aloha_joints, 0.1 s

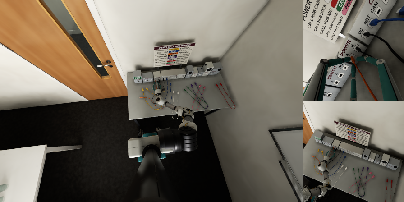R joints 30 28 -74 62 -65 -42 -51, 724 -158 42, 97 0 -24, -24 0 -97, 22, tips 0 -17 199, 15 9 199, -15 9 200. Torso joints 484. Base. Camera 32 -14 1203, 36 -4 -93, -13 -99 0
[0.518, 0.491, -1.285, 1.075, -1.129, -0.736, -0.886, 0.12, 0.000, -0.017, 0.199, 0.015, 0.009, 0.199, -0.015, 0.009, 0.200, 0.484, 0.000, 0.000, 0.000]

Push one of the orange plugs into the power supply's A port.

[0.511, 0.493, -1.287, 1.078, -1.136, -0.743, -0.879, 0.13, 0.000, -0.017, 0.199, 0.016, 0.009, 0.200, -0.014, 0.008, 0.200, 0.484, 0.000, 0.000, 0.000]
